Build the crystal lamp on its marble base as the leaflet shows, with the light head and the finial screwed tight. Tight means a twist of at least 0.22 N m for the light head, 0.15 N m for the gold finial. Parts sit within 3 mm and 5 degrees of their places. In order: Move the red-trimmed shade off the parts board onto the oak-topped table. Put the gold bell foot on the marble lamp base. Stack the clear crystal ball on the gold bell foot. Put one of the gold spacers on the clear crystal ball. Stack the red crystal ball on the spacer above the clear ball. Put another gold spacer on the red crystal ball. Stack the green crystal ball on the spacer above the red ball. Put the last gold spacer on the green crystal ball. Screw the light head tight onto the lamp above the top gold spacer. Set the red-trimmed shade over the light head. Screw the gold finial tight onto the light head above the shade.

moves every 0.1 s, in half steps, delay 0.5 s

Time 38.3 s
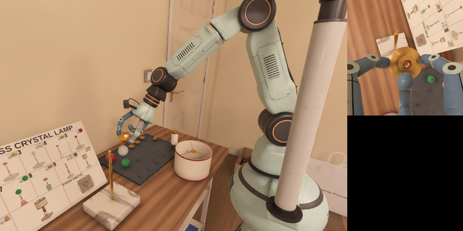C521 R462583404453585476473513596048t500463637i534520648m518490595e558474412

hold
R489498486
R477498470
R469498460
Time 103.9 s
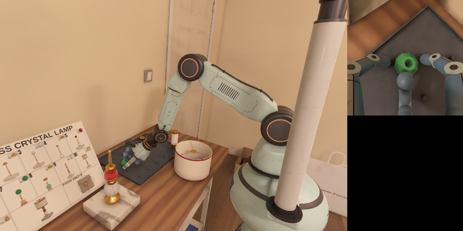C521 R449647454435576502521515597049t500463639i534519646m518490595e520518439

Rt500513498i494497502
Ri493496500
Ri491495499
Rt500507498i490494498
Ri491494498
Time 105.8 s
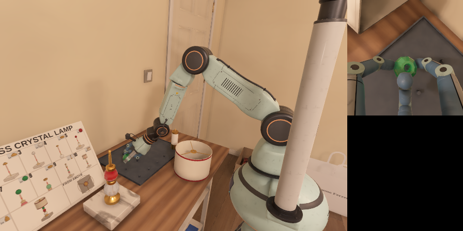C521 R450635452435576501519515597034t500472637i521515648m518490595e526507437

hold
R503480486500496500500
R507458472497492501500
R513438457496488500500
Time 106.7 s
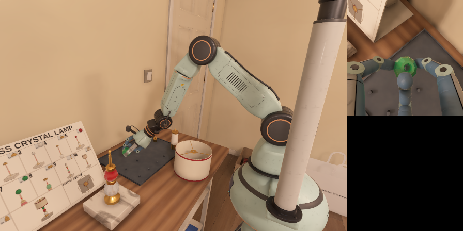C521 R452622445434575494512518598034t500472637i521515648m518490595e532498433

R526428435501480498500
R524428434501478498500
R519428431503478499500
R514434428504478502500
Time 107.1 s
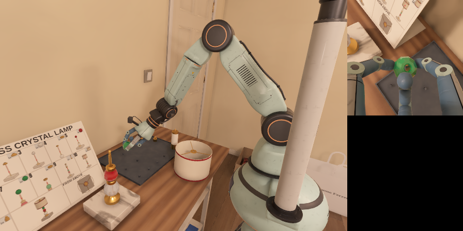C521 R457606431437576484499521598034t500472637i521515648m518490595e543486425

R499446426505478503500
R488460427504478502500
R481480444503484499500
R481496466503490499500
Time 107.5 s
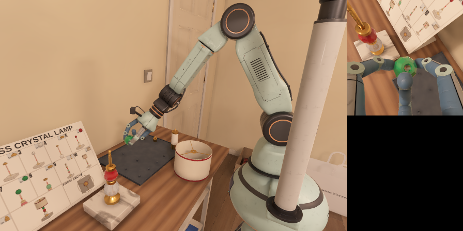C521 R462590417440576476485519597034t500472637i521515648m518490595e555476417

R486502479500492500500
R489502486
hold
R499500497
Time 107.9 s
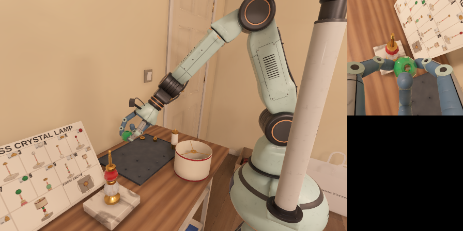C521 R461581402443577470471515594034t500472637i521515648m518490595e559473412

hold
hold
R489498490503498499500
R478498478504498497500
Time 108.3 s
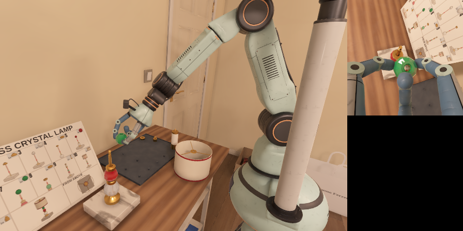C521 R458582398444577468467515593034t500472637i521515648m518490595e557474411

R471498470504500497500
R471500468506502496500
R476506472
R484514483503500499500
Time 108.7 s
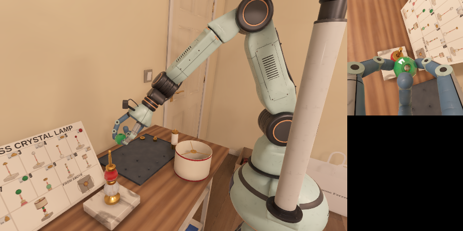C521 R458582398445577468467515593034t500472637i521515648m518490595e557474411

R493518492
R497514496
R500514500
R500512500
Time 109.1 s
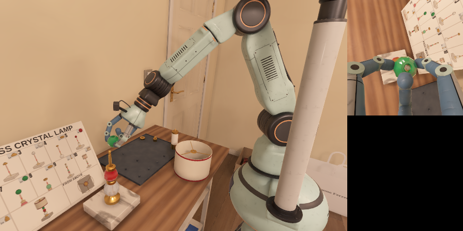C521 R452582392447580472467512594034t500472637i521515648m518490595e552476408

R500506500
R500502500
hold
hold
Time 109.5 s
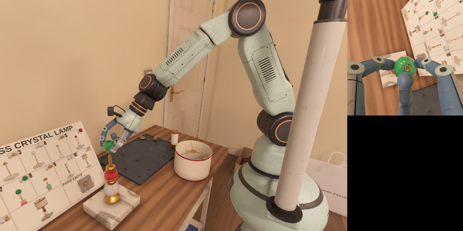C521 R451586390447580472467511594034t500472637i521515648m518490595e550478408

R500514500
R500530500
R500544500501500498500
R502548501
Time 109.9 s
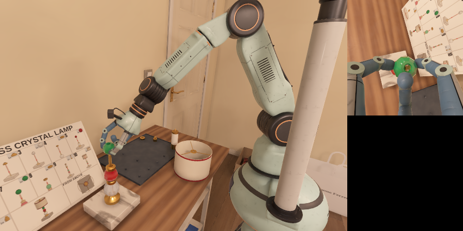C521 R451587390447580472467511594034t500472637i521515648m518490595e549478408

R500540500
R500528500
R500520500
R499514502
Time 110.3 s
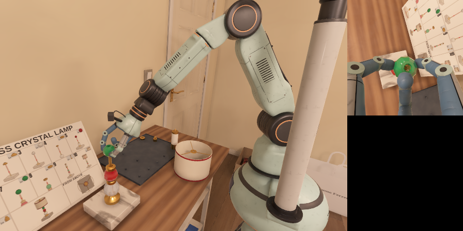C521 R451591390447580472467511594034t500472637i521515648m518490595e545481408

R500508500
hold
hold
hold
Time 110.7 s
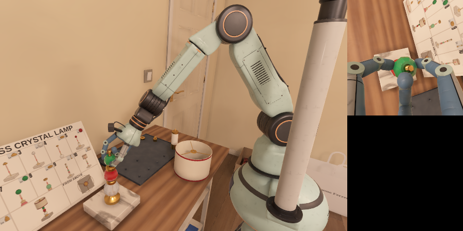C521 R451600390447580472467511594034t500472637i521515648m518490595e541483408

Rt500488503i507503499
Rt500486503i507501499
Rt500487502i507500498
Rt500496500i506502499
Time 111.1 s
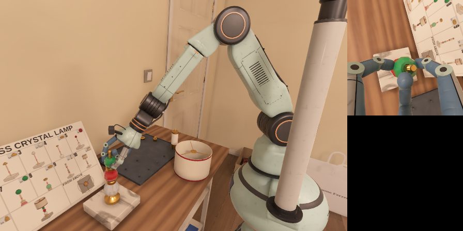C521 R451601390447580472467511594034t500472637i522515648m518490595e541484408

Rt500503500i502502500m499500500
Rt500505501i500502501
Rt500505501m499500501
Rt500503500m500500501
hold
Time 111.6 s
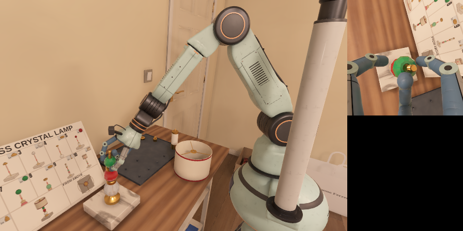C521 R451601390447580472467511594047t500458639i529515646m518490595e541484408

hold
Rm501500501
R507496508
R520490523m501501500
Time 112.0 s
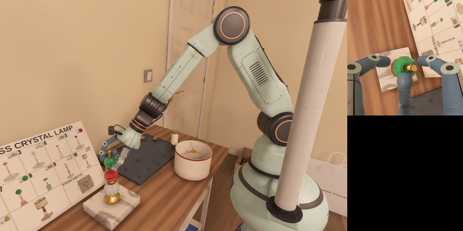C521 R451601390447580472467511594044t500464640i529517647m518490595e541484408

R533476541500502500500m500500499
R545460554499504502500
R545462567499512502500
R537476581500522500500i501500500
R524496590499530497500
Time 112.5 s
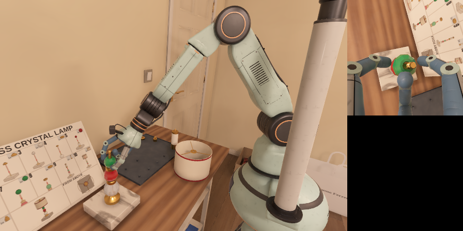C521 R453600392447580472467511594044t500464640i529517647m518490596e542483409

R514510597499534497500
R507520598500536496500
R503526596500534496500
R501528597500534496500
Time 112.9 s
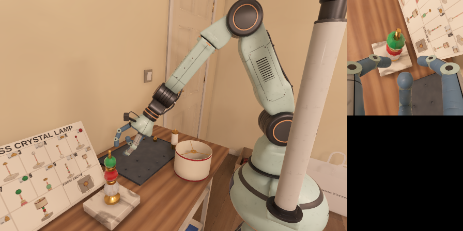C521 R462592410443580478479511597044t500464640i529517647m518490595e553477413

R498528593502536496500
R496528592503536495500
R495530594504536493500
R494530593505536494500
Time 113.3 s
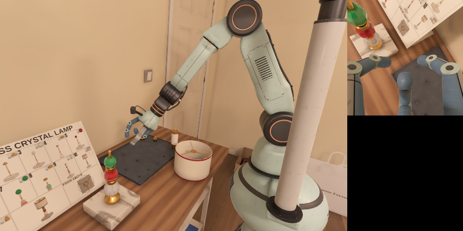C521 R463597431442581492505513599044t500464640i530517647m518490595e553478419

R493528590504534496500
R492528592506534496500
R491528594506536496500
R489528593505536498500
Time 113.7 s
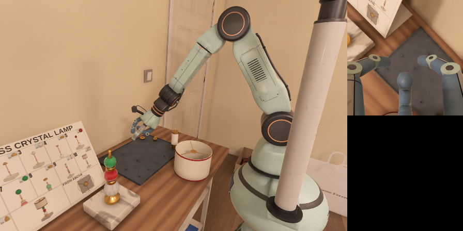C521 R463603450445583506528512595044t500464640i530517647m518490595e548482426

R490528596507536499500
R490528596507534499500
R489528593508532502500
R489530593508532502500
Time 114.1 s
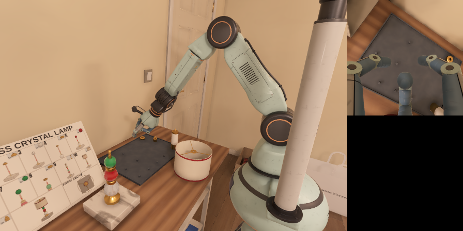C521 R462610470451584523552507585044t500464640i530517647m518490595e542489432

R490534596509532504500
R489536593506530505500
R491540594504528506500
R492546588502524505500
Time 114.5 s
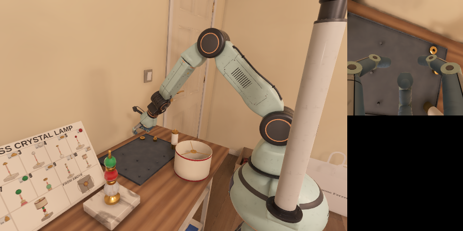C521 R460618494460583539574504567044t500464640i530517647m518490595e535498440

R492554579501522507500
R493554559500516504500
R494542535501510503500
R495528515501506503500
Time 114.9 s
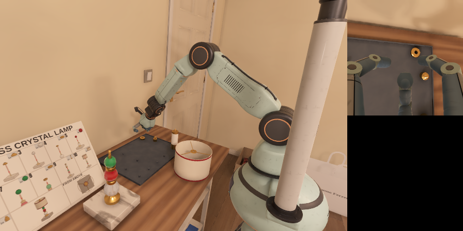C521 R459627514467581549587505549044t500464640i530517647m518490595e530511448

R497522505
R499514502500500500500
hold
R500502500500500500500
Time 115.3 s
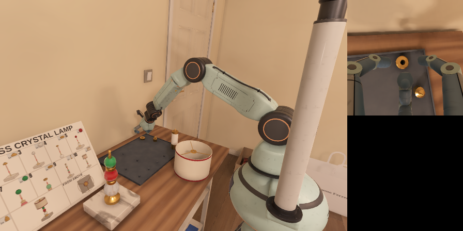C521 R458636525471580552591507540044t500464640i530517647m518490595e527524455

R498500499
hold
hold
R502522501
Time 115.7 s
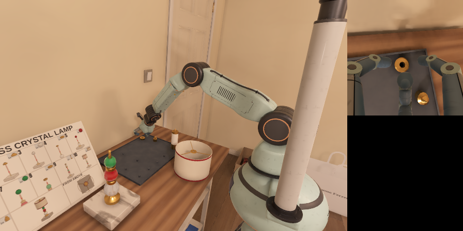C521 R458639525471580552592508539044t500464640i530517647m518490595e526527456

R502542501
R501546503
R499538502
R500520500
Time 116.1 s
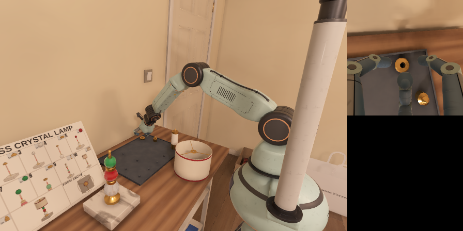C521 R458639525471580552592508539044t500464640i530517647m518490595e526527456

hold
Rt500501498
hold
R500502500t500488502i492495500
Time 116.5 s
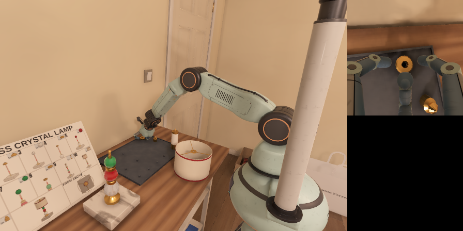C521 R458648526471580552592507539044t500464640i530517647m518490595e524534458

Rt500500501i494497502
Rt500515498i494496501
Ri493496500
Rt500513497i491495499
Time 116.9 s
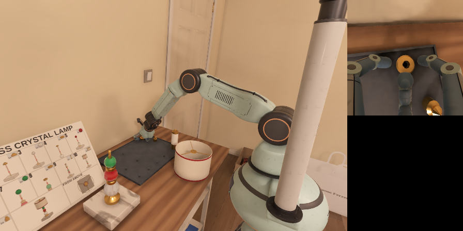C521 R458649526471580552592508539044t500465638i529517647m518490595e524534458

Rt500505499i491495498
Ri490493497
Ri492493497
hold
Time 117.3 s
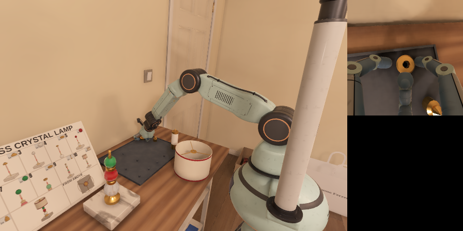C521 R458649526471580552592508539032t500475637i522513649m518490595e524535458

Rt500504498i494493498
hold
hold
R500484500
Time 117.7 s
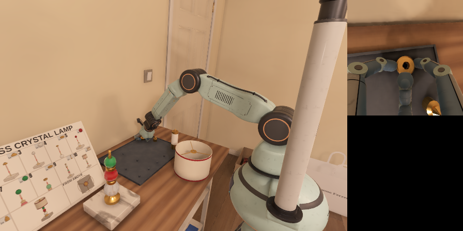C521 R458649526471580553592508539030t500476637i520514649m518490595e524534458

R501464498
R500444491500498500500
R501436485503494499500
R501444476503492499500
R501462471501492498500
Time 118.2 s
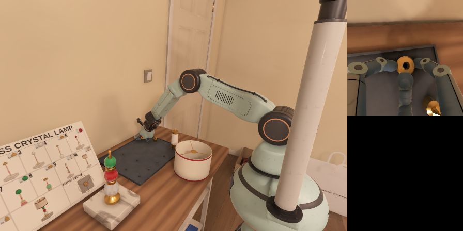C521 R458648526471580552592507539030t500476637i520514650m518490595e525534457

R500480482501494498500
hold
R502500501
hold
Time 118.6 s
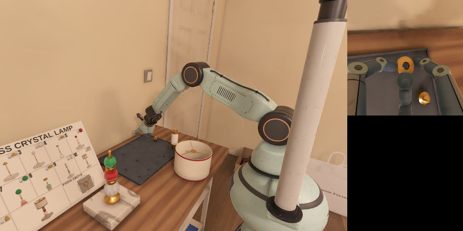C521 R458635522469579553590507543030t500476637i520514650m518490595e527523454

R502496496
R502484479501494498500
R501470458502488496500
R503456437500482496500
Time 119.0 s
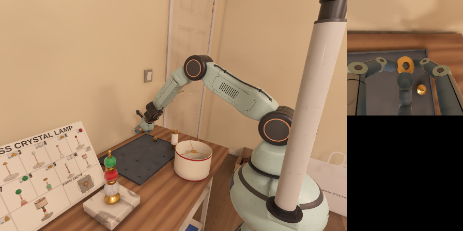C521 R458633520468579552589506545030t500476637i520514650m518490595e528520453

R505452420498476495500
R506452411496472496500
R506456407493470496500
R508458408492468498500
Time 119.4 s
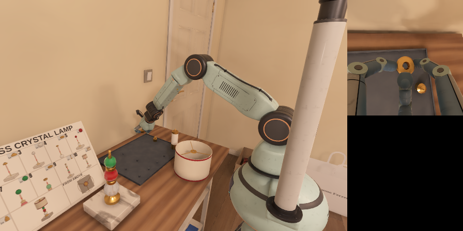C521 R458629516467579551587505549030t500476637i520514650m518490595e528515450

R508460408491466500500
R507462405491466500500
R507462405491464500500
R507462405492464503500
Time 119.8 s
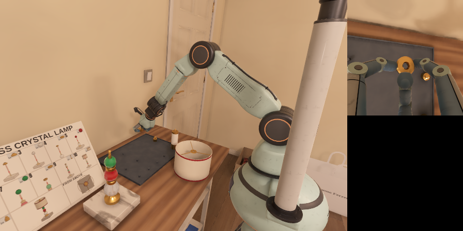C521 R459619497460581542576503565030t500476637i520514650m518490595e534501442

R508464408491464504500
R507466410493464505500
R506464409495464506500
R506464409495464506500
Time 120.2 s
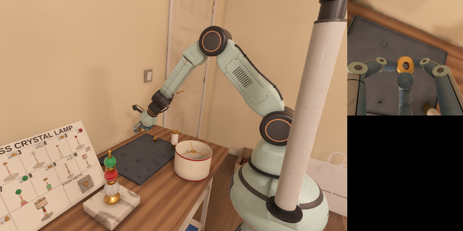C521 R460609477451583526557507582030t500476637i520514650m518490595e541490434

R504464408496464504500
R503462405498462504500
R500460406501462503500
R498460405502464501500
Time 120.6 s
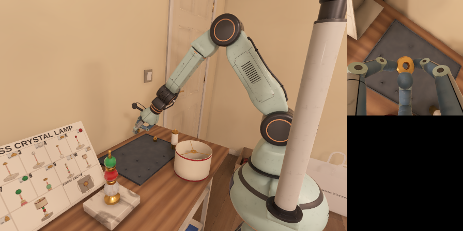C521 R461602459444582511536512592030t500476637i520514650m518490595e548482427

R497462404504464502500
R496464406504464502500
R491466406504464502500
R484474407504464502500
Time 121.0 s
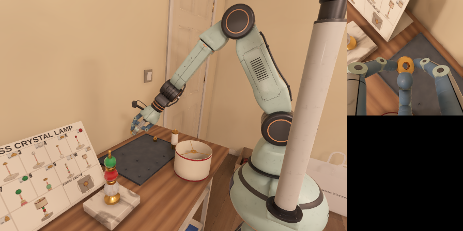C521 R462592436441580493507514599030t500476637i520514650m518490595e554477421

R479482413502468501500
R479490436502476501500
R482498460500484500500
R486502475499490502500
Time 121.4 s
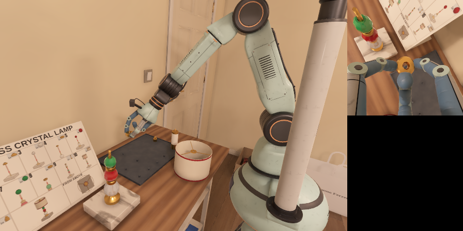C521 R461584415444580480480510597030t500476637i520514650m518490595e559474414

R488504483499494502500
hold
R499500497
hold
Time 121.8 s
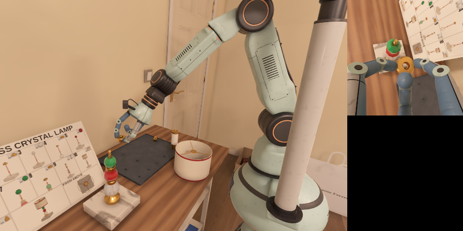C521 R457582400448581472462508592030t500476637i520514650m518490595e556475411

hold
hold
hold
R489500486502500501500
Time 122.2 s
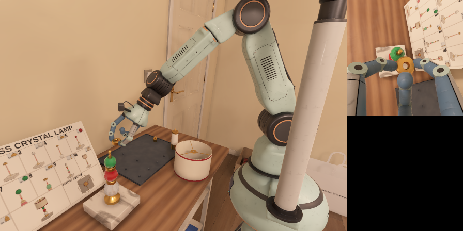C521 R456583397448580470460508591030t500476637i520514650m518490595e555475411

R479500471503500504500
R478508469504500504500
R483516476503500504500
R490518484501500503500
R496516496
R500514500
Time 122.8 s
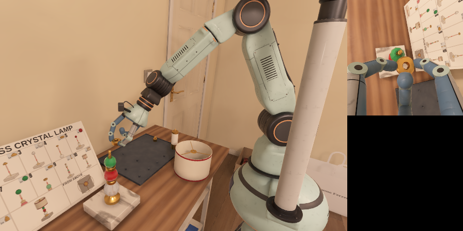C521 R454583395447580471460507591030t500476637i520514650m518490595e553476409

R500512500
R500508500
hold
hold
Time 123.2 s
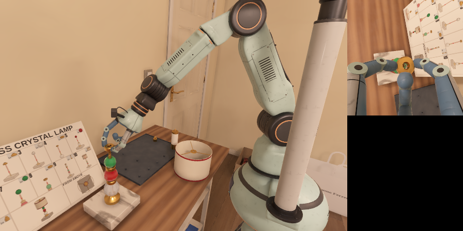C521 R451586391446579472460504591030t500476637i520514650m518490595e550478408

hold
R500512500
R500524500
R500524500
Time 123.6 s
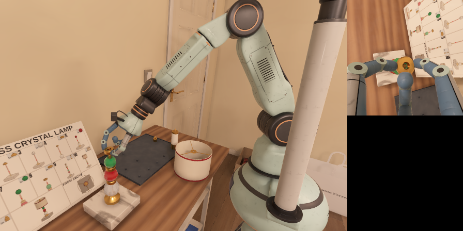C521 R451588391446579472460504591030t500476637i519514650m518490595e549478408

R500518500
R499512502
hold
hold
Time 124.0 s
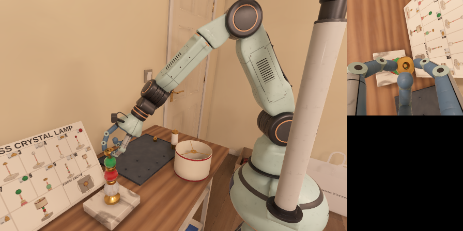C521 R451591391446579472460504591030t500476637i519514650m518490595e547479408

hold
Rt500486503i506503499
Rt500488502i507502499
Rt500490501i507501499
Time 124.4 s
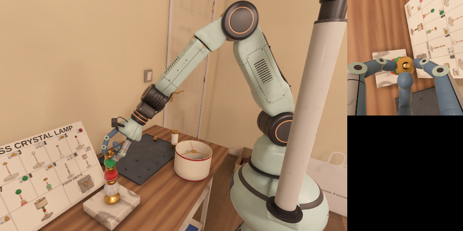C521 R451593391446579472460504591030t500475637i519513650m518490595e546480408

Rt500497500i505502498
Rt500502500i502501498
Rt500503500i500501499
Rt500504500
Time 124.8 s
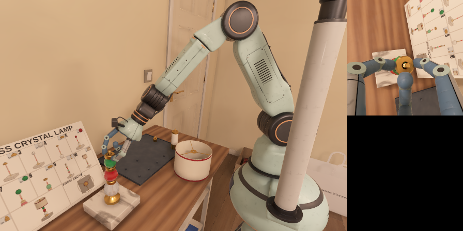C521 R451593391446579472460504591038t500466639i523514649m518490595e546480408

hold
hold
R510494512
R517488524
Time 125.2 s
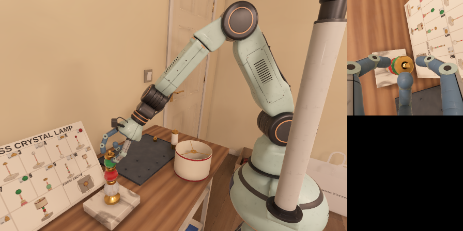C521 R451593391446579472460504591041t500466639i527515647m518490595e546480408

R524480532
R524476532
R516484521
hold
hold
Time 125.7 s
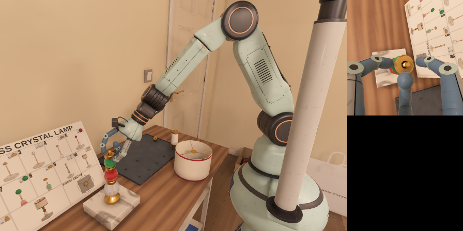C521 R453592393445579472460504591040t500468639i526515647m518490595e548479409

hold
R516480526504498502500t500481507i504502500m490506524
R534464553509494504500t500472507m452528551
R545468574513492502500
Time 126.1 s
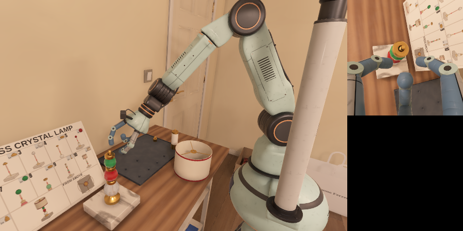C521 R456589398445579472460504591040t500468639i526515647m518490595e552477411

R549482585516490499500t500486501
R548496591519486498500t500493500
R546504595521484497500
R545510592523480494500t500491501i495497498m503498499
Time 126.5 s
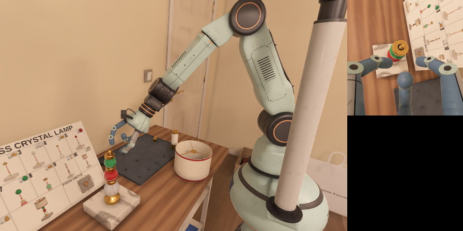C521 R460585404445579473458501591045t500452645i529517647m508495620e557474412

R545510592522478491500t500509501i482490493m517490494
R544512596522476491500t500514500i501500500m498501501
R543514593522474491500t500517499i506503502m494503502
R542514590521474488500t500512499
